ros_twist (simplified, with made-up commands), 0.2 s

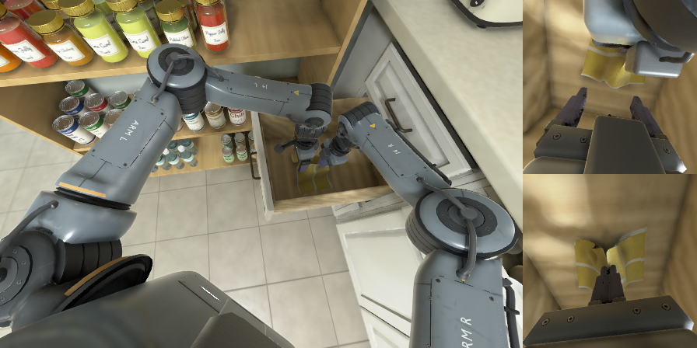R 588 -29 534, -8 9 -99, -71 -70 0, 3. L 538 57 581, 5 -7 -100, -78 -63 1, 80. Base. Head 31 69. Camera 208 29 1183, 31 19 -93, 52 -85 0

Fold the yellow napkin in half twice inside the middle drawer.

right_twist: {linear: {x: -0.002, y: -0.004, z: 0.004}, angular: {x: 0.01, y: 0.01, z: 0.03}}
right_gripper: {position: 0.000}
left_twist: {linear: {x: -0.002, y: -0.003, z: 0.003}, angular: {x: 0.00, y: -0.02, z: 0.00}}
left_gripper: {position: 0.080}
cmd_vel: {linear: {x: 0.000, y: 0.000}, angular: {z: 0.00}}
head: {pan: 0.00, tilt: 0.00}
